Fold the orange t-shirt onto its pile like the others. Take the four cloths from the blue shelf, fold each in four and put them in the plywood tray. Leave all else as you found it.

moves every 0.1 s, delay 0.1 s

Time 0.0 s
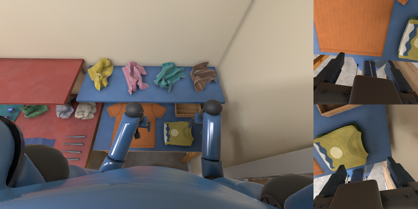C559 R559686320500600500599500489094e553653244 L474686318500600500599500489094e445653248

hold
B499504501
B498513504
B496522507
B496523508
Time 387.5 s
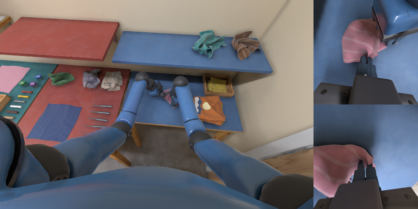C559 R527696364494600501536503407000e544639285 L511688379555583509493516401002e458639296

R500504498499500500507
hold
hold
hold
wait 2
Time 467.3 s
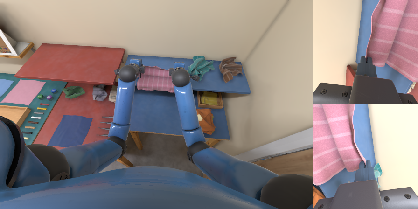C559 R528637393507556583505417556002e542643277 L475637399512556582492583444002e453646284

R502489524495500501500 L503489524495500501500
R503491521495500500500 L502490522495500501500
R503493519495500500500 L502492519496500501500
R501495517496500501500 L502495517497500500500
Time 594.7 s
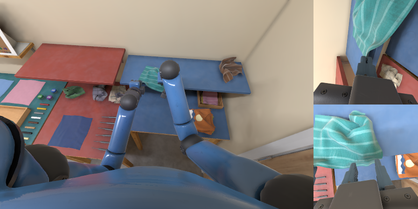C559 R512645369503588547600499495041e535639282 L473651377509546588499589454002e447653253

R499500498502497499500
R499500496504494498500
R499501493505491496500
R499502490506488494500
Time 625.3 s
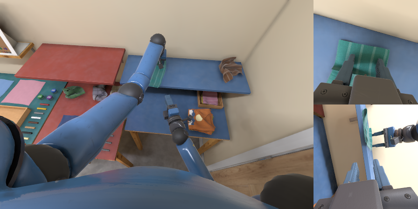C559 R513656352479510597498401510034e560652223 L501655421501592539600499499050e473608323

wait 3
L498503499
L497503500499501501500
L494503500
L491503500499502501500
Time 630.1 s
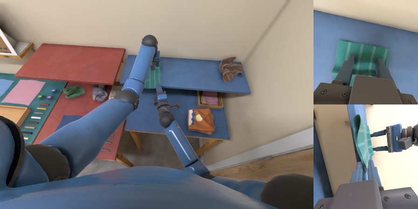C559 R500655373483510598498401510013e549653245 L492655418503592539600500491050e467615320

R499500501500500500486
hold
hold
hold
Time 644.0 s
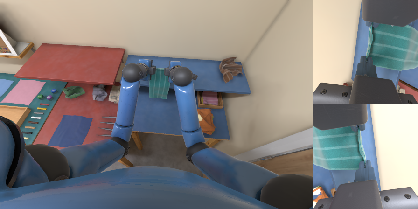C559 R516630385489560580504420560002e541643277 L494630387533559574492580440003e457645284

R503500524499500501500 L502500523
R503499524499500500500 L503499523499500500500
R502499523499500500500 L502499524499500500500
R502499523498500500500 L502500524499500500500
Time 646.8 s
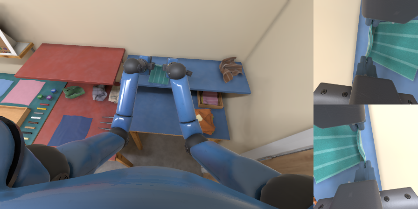C559 R515639396493559580508420560002e540640282 L493640400537559572489580441003e455643290

R497509483503502499500 L497509484503501500500
R498509485502501499500 L498509485502501499500
R498509487502500500500 L498508487502501499500
R498508488502500500500 L498508488502500500500
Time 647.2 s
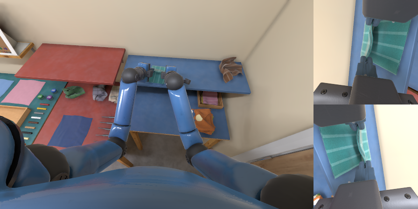C559 R514643389494556583508418556002e540645273 L491644393539555574488582444003e453647281

R498507488502500500500 L498508489502500500500
R498507489503500500500 L498507489503500500500
R498508489 L498507489503500500500
R498507489503500499500 L499508488503500499500
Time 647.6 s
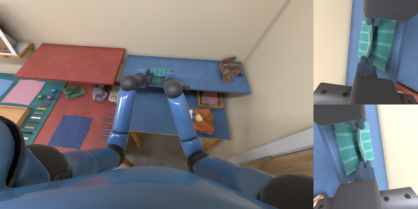C559 R513647384495553585508416553002e542648266 L490647388539553576488584447003e451650274

R498507489503500499500 L499508489503500499500
R498508489503500499500 L498507490503500499500
R498507490503500500500 L498506491503500500500
R499504494503500500500 L499504494502500500500
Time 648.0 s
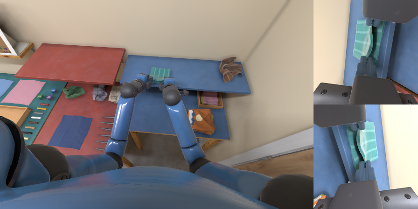C559 R512650379495549587507413550002e543650260 L490651383539549578490587451003e450651266

hold
R500500501500500500500
R500500501
hold
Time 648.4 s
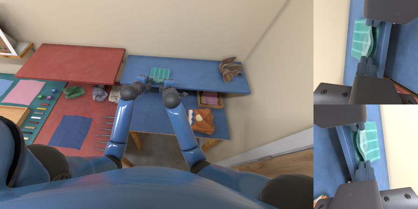C559 R512651378495548588507413548002e544650258 L490651382539548579490587452003e449652263

hold
hold
R501498499500500500510 L500499499500500500510
R501497500500500500511 L500498500500500500511
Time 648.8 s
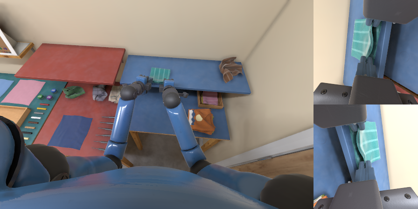C559 R512651378495548588507413548002e544650258 L490651382539548579490587452003e449652263

R500497500 L500497500
R499497500500500500514 L500496500500500500517
R499496500 L500496499
R500496499 L500497499500500500509
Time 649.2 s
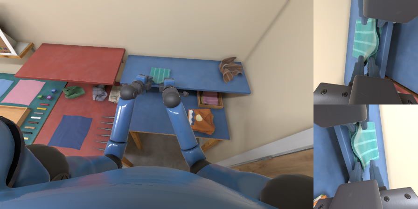C559 R512649378495548588507413548020e544650258 L490650382539548579490587452020e449652264

R501496494 L499496496
R501496489 L497495493
R501496485 L495495489
R501496482 L493495485
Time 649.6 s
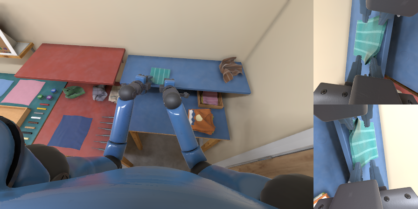C559 R512648375495548587507413548020e544651256 L489648380539548579490587452021e449652263

R501497481 L492496484
R500498484501501500509 L491497485500500500503
R498501490503502499500 L489497486497497496500
R496503494505502498516 L486498487494493493500
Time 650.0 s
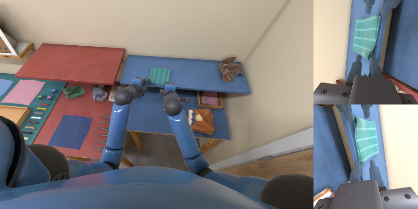C559 R512647368496547588507412547020e546652251 L485647373539548579491587452021e447653257

R492507495506503498500 L483499487493492491500
R489509496507504498514 L480499487492492491500
R488511496507503497500 L479498487492492491500
R487512496507503497508 L480499488492492491500
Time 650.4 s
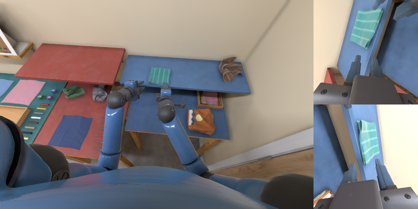C559 R508650365502538592506408538044e547652247 L477646367536552578509581442024e446653252

R487511497507503498500 L484499490493492492500
R488510498507503498507 L487499491493491492503
R490508500507503498500 L490500493492490490500
R492506501507503498500 L494499494492489489500
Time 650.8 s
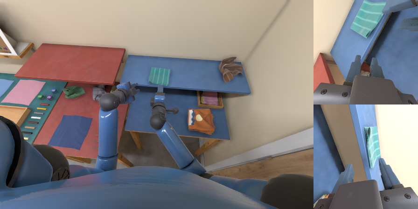C559 R503655364508528596504404528059e547653246 L470646363534556576528571436024e446653249

R495503505505503498500 L495499494492489489500
R497501510502502499500 L495499494492489490500
R499501518501501500500 L495499495493489490500
R500501524502501500500 L496499495493489489500
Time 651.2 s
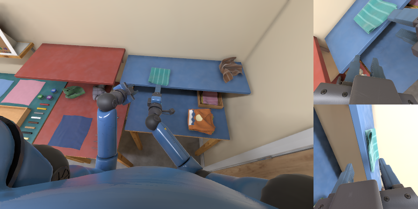C559 R501656369512521597503402521059e543652250 L467645360530560574552555435027e446653249

R501501526502502500500 L496499495492488489500
R501500526501502500500 L496499496492488489500
R501500520501502500500 L497499496492489489500
R501501513 L497499496493489489503
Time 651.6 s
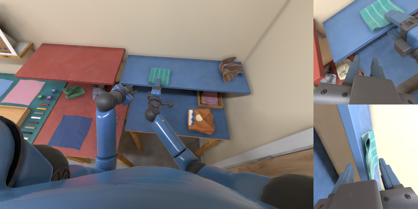C559 R501657380515519597503402519059e538650257 L466645358527564572572536440027e446653250

R500502506501501499500 L497499496493489489500
R500503501 L498499496492488489500
R500505499 L499498497492488489500
R500506499 L499499498493489490500
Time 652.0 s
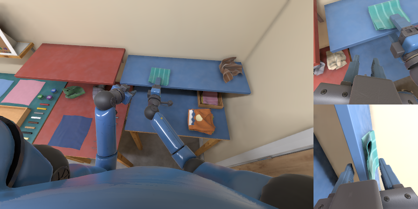C559 R501658382516518597503402518059e538649259 L465645356526567570585519450030e446653251

R500508500 L499500499493489490500
R500509500 L499500500493490490500
R500505500 L500500500495494493500
L500499500
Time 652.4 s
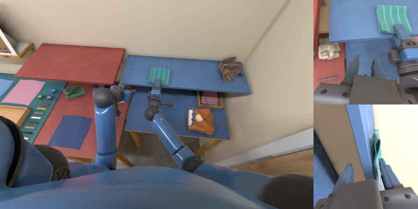C559 R501662382516518597503402518059e538649259 L464645356526571566593500464030e446653255

hold
hold
hold
hold
R500501500
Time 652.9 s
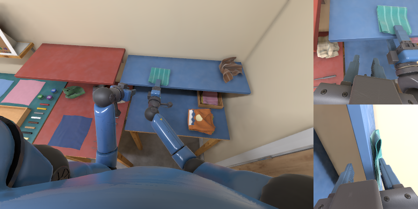C559 R501662382516518597503402518059e538649259 L464644356526571566593500464030e446653255

R500502500501499501500
hold
hold
R500501500
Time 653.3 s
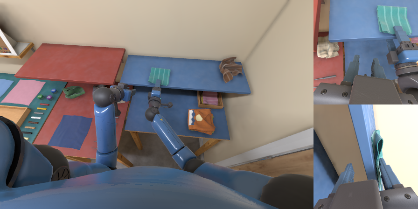C559 R501662382515517597503401517059e538649259 L464644356526571566593500464030e446653255

hold
hold
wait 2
R500501499
hold
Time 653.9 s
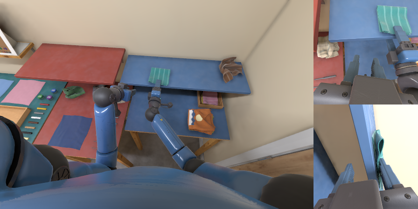C559 R501662382515517597503401517059e538649259 L464644356526571566593500464030e446653255

R500501499
R500501499
R500501498
R499501496
R499502495
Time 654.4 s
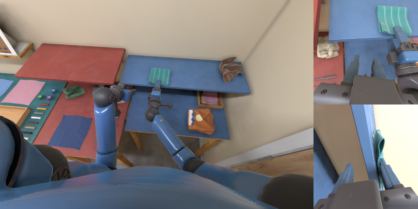C559 R501663381515517597503401517059e538649258 L464644356526571566593500464030e446653255

R500501494
R500501494
R499501494
R499501493
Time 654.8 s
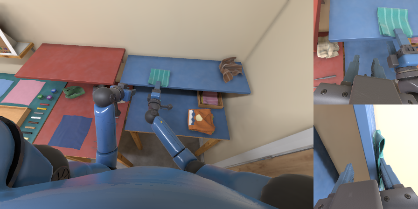C559 R501663379515517597503401516059e539650257 L464644356526571566593500464030e446653255

R499501492
R499501492
R499501491
R499501491
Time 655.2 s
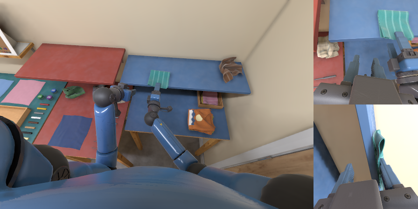C559 R500663376515517597503401516059e540650255 L464644356526571566593500464030e446653255

R499501493
hold
L500500500
hold
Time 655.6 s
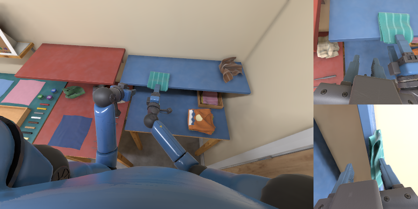C559 R500663373515517597503401517059e540651253 L464644356526571566593500464030e446653255

hold
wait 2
R500500498499500499500
R500499496499500499491
R500497497
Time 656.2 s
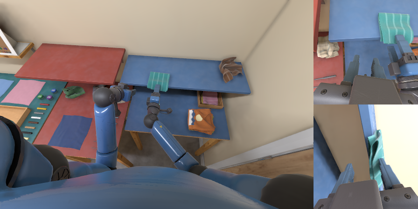C559 R500663373515517597503402517059e540651253 L464644356526571566593500464030e446653255

R500495500500500500482
R500494501501501500500
R500493501501501500475
R500493500501500500500
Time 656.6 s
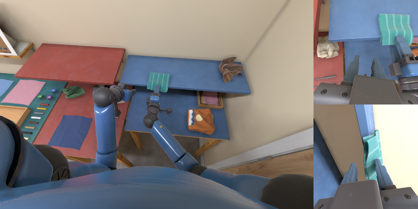C559 R500661372516517597503401517031e540651253 L464644356526571566593500464030e446653255

R500493501501500499490
R500493501501500499500
R500493501501500500491
R500494501
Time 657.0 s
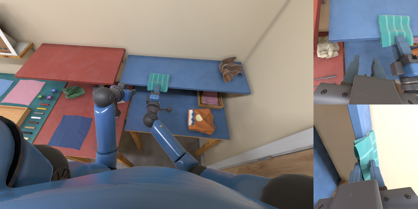C559 R500658373516515598502401515015e540651253 L464644356526571566593500464030e446653255

R500495501501500500495
R500496500
R500496500500500500495
R500497500
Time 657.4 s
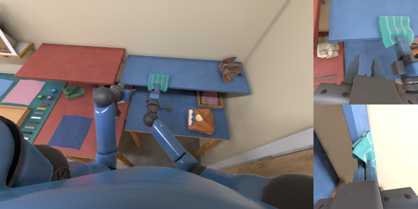C559 R500656373516515598502401515005e540651253 L464644356526571566593500464030e446653255

R500497501
hold
hold
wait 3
L504498505499503501497
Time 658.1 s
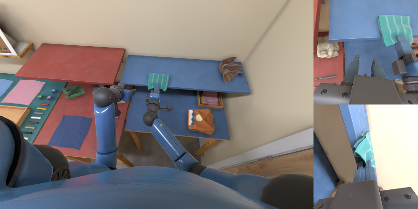C559 R500655373516515598502401515005e540651253 L464644356526571566593500464030e446653255

L509497512497507501500
L514496518495510501500
L516494521495513502500
L517493522495515503500
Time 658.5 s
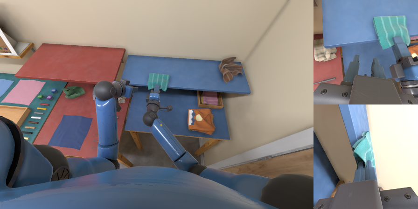C559 R500655373516515598502401515005e540651253 L469643362532574559588499453027e447651269

L516493522495516503482
L514493523495516503500
L513494524496515504494
L513496528498515505500
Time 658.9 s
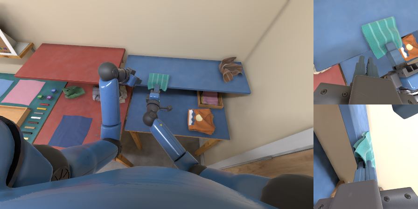C559 R500655373516515598502401515005e540651253 L475640371540579546576499435008e448646284

L514497531499515505500
R501500500 L517500528499515505500
L520504523499515504495
L523507518499515504500
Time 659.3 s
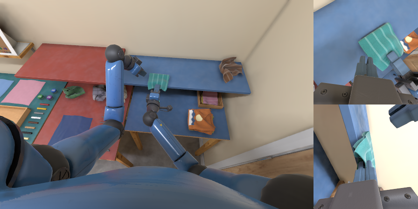C559 R500655373516515598502401515005e540651253 L483640385544584532556502417000e451636302

L525509513498515504500
L524517508497514504500
L522524504497512503500
L514524502498507501500
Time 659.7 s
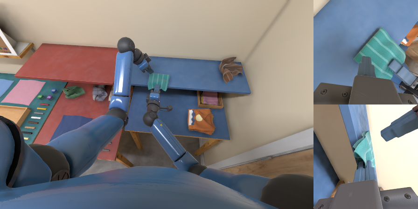C559 R500655373516515598502401515005e540651253 L493646390544588518536501407000e456630309

L506520501
L501511501
L500503500
hold
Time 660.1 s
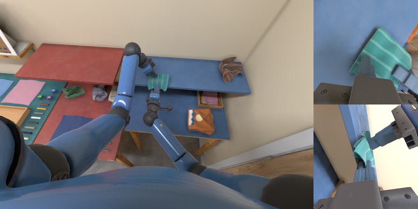C559 R500655373516515598502401515005e540651253 L496653391545588515532500405000e457630308

hold
hold
hold
hold
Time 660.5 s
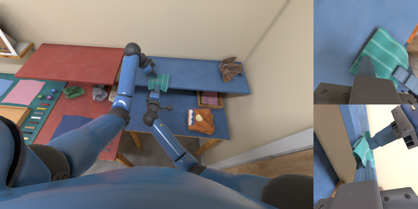C559 R500655373516515598502401515003e540651253 L496653391544588515532500405000e457630308

hold
L500501500
hold
L500501499
hold
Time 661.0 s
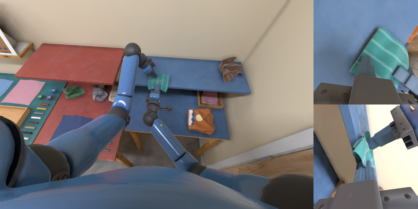C559 R500655373516515598502401515003e540651253 L496654391545588515532500405000e457630308

L500501500
hold
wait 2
R499500498501499500510
R499500497501499500523
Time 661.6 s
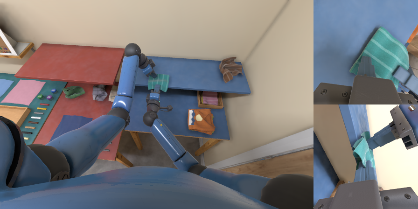C559 R500655373516515598502401515003e540651253 L496654391545588516532500405000e457630308

R499501496501499500500
R499501496501499500528
R500501496501499500500
R500501496501499500510
